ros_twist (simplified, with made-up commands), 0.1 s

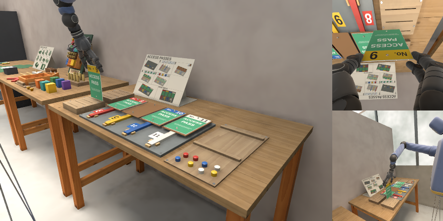R 681 139 232, 38 4 -92, 1 100 5, 120, tips 0 -75 176, 15 71 178, -15 64 178. Base. Camera 112 -1089 444, 63 70 -35, 74 -67 -1

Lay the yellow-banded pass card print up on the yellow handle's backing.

twist: {linear: {x: -0.029, y: -0.240, z: -0.001}, angular: {x: 0.01, y: 0.10, z: 0.00}}
gripper: {position: 0.105}
thumb: {thumb_x: 0.000, thumb_y: 0.000, thumb_z: 0.000}
index: {index_x: 0.000, index_y: 0.000, index_z: 0.000}
middle: {middle_x: 0.000, middle_y: 0.000, middle_z: 0.000}
cmd_vel: {linear: {x: 0.000, y: 0.000}, angular: {z: 0.00}}
